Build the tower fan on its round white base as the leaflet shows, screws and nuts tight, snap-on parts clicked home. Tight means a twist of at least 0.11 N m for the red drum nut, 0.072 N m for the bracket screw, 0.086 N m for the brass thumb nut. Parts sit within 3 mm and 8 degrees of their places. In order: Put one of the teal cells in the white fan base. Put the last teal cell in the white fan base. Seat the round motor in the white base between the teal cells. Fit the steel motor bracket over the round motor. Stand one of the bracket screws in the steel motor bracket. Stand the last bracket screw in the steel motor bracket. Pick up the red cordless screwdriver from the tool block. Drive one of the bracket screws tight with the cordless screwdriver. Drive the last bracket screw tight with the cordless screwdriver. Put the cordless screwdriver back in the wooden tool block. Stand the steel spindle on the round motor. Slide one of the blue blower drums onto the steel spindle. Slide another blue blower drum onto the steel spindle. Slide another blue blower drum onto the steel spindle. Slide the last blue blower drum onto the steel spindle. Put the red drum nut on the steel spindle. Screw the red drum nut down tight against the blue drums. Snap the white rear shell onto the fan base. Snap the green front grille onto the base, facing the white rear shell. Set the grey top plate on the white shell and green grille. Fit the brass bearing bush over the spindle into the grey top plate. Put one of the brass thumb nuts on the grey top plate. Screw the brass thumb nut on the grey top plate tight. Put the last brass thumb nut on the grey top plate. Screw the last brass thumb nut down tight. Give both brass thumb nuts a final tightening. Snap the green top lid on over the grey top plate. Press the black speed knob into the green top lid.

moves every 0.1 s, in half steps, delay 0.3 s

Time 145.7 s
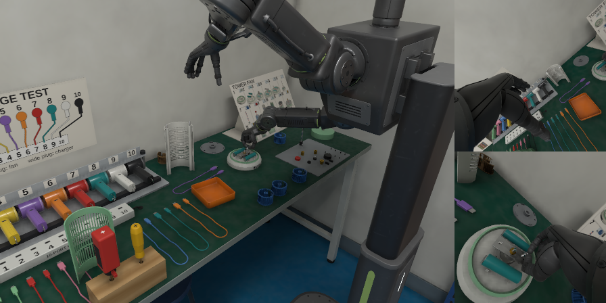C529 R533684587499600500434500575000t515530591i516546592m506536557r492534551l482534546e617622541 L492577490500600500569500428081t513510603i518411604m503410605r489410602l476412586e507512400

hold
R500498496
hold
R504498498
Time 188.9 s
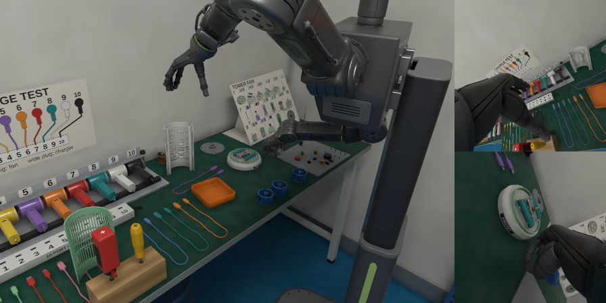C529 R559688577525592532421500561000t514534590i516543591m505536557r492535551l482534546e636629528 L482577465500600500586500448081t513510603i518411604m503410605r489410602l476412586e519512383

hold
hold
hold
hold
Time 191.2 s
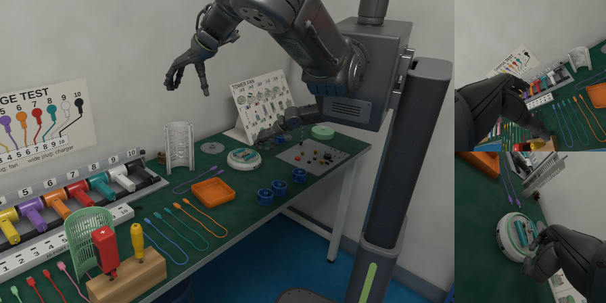C529 R547682581495598519401493511006t515526590i515553591m505536562r492533555l482533550e642614562 L482577466500600500586500448081t513510603i518411604m503410605r489410602l476412586e519512382

R459508543487470509500
R462520530489474509500
R472524515489480507500
R483520504493486505500
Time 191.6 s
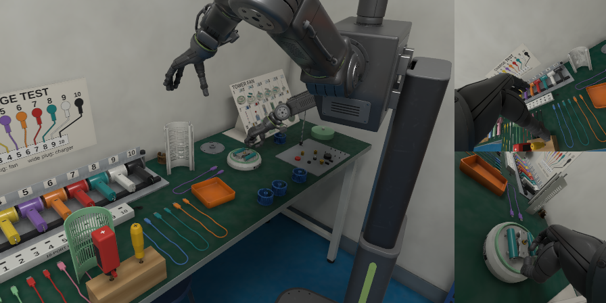C529 R538682587487599504402488485006t514526590i515553591m505536562r492534555l482533550e628602580 L482577466500600500586500448081t513510603i518411604m503410605r489410602l476412586e519512382

hold
hold
hold
hold
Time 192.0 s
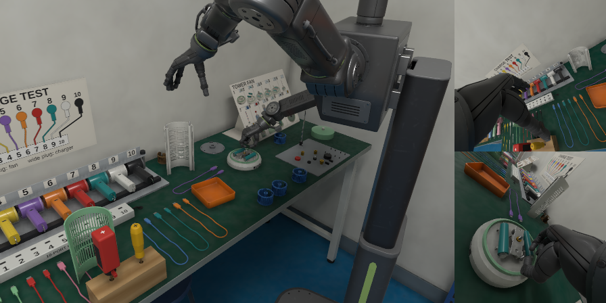C529 R532686590484599496405483474006t514526590i515553591m505536562r492534555l482533550e619607577 L482577466500600500586500448081t513510603i518411604m503410605r489410602l476412586e519512382

Rt500502500i500499500
R502500500502496496500
R504502500503490490500t500504499i500497499m500500498r500500498l500500498
R504504498503486488500t500499500i499500500m500501500r500500501l500500499
R504506498503488490500t500501499i500498499m500500499r499500500
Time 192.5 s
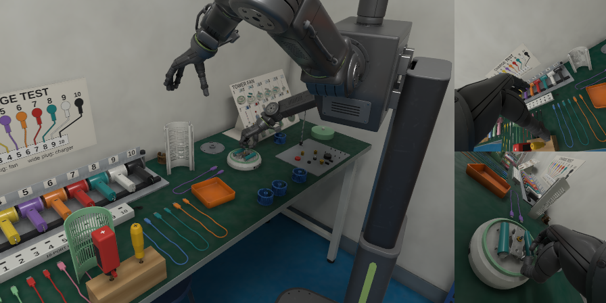C529 R532686590483598496405483472005t514526590i515553591m505536562r492534555l482533550e618607576 L482577466500600500586500448081t513510603i518411604m503410605r489410602l476412586e519512382

R502506498503492492500t500499501i500500501m500500501r500500501l500500501
R502508498t501500500i500499500
R502510498500498498500t500503499i500497499m500500499r500500499l500500499
R502510498t500501500i500500499m500500501r500500501l501500500
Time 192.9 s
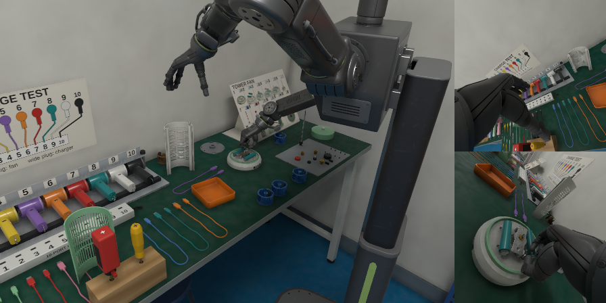C529 R532687590488599496407488467003t514528590i515551591m505537562r492534555l482533549e616607577 L482577466500600500586500448081t513510603i518411604m503410605r489410602l476412586e519512382

R502510500t500502499i500498499m500500499r500500499l500500499
R502498500t500502499i500498499m500500497r500500497l500500498
Rm500500497r500500497l500500498
Ri500498500m500500497r500500498l501500498
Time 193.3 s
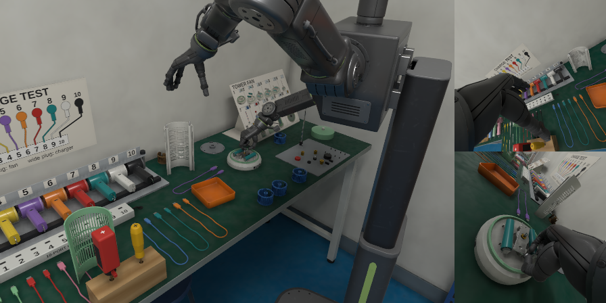C529 R532688590490599497407490465001t515530589i515550590m505536561r492534555l482533549e614607577 L482577466500600500586500448081t513510603i518411604m503410605r489410602l476412586e519512382

Rt500501500i500498500m500500497r500500498l501501498
Rt500501500r500500498
Rt500502500m500500497r500500498l500500498
Rt500497502i499504502m500500503r500500502l500499502
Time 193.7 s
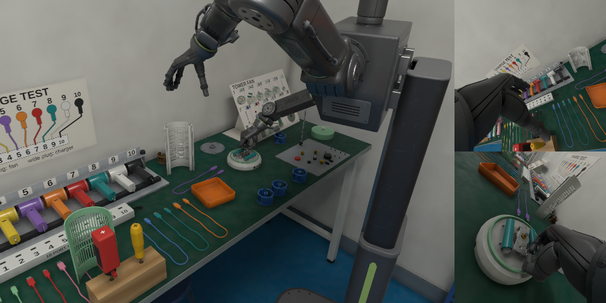C529 R532688590490599497407490465000t515531589i516548590m506536559r492534552l482533547e614607577 L482577466500600500586500448081t513510603i518411604m503410605r489410602l476412586e519512382

Rt500502502i500499502m500500506r500500505l500499505
Rt500503501i500497501
R502498500l500500502
hold
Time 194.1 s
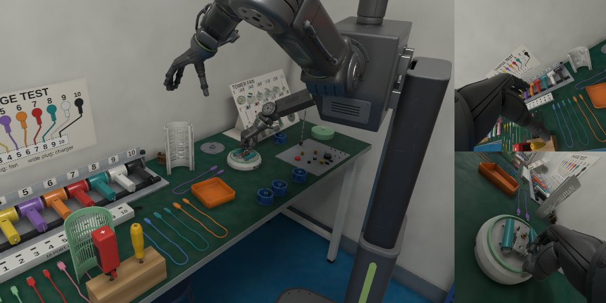C529 R533688590490599497407490465000t515532589i516547590m506536556r492533551l482533546e614607577 L482577466500600500586500448081t513510603i518411604m503410605r489410602l476412586e519512382

R502498498t500501499i500498499r500500499
R502498498t500502498m500500498r500500498l500500498
Ri500498499m500500497r500500497
Rt500502499l500500498
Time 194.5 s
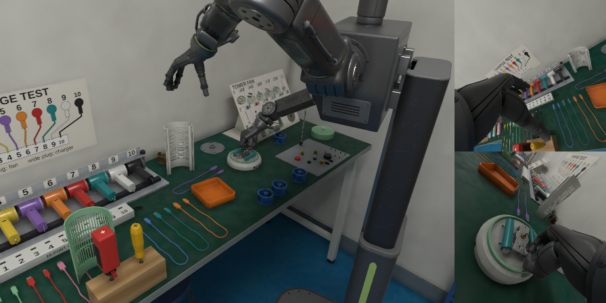C529 R532688590490599497407490465000t515534591i516546592m506536562r492534556l482533550e614607577 L482577466500600500586500448081t513510603i518411604m503410605r489410602l476412586e519512382

Rm500500498r500500498l500501498
Rr500501498
Rm500500499
hold
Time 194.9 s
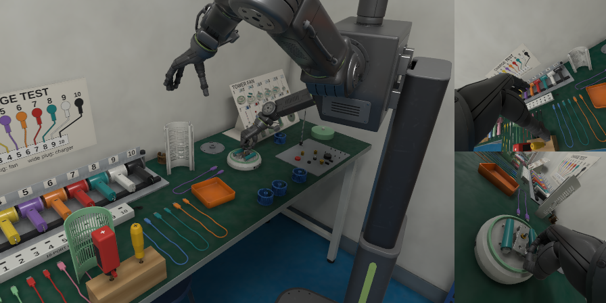C529 R533688590490599497407490465000t514534590i516546592m506536559r492534552l482533547e614607577 L482577466500600500586500448081t513510603i518411604m503410605r489410602l476412586e519512382

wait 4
R500498498
hold
hold
R502498498
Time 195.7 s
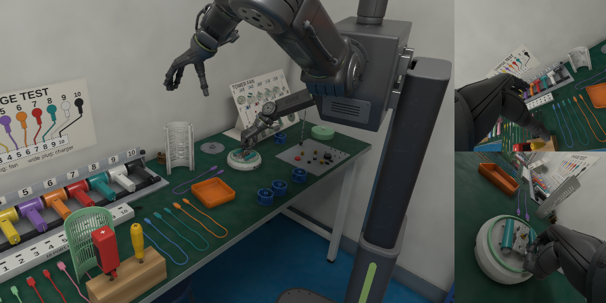C529 R533688590490599497407490465000t514534590i516546592m506536558r492534551l482534547e614607577 L482577466500600500586500448081t513510603i518411604m503410605r489410602l476412586e519512382

hold
hold
R504498500
R508498503
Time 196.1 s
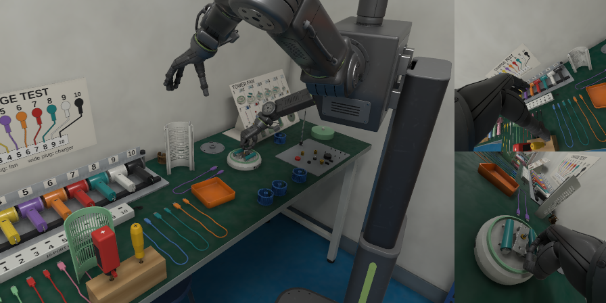C529 R532688590490599497407490465000t514534590i516545592m506536558r492534551l482534547e614607577 L482577466500600500586500448081t513510603i518411604m503410605r489410602l476412586e519512382

R509498505
R511500505
R511500505
R511500505
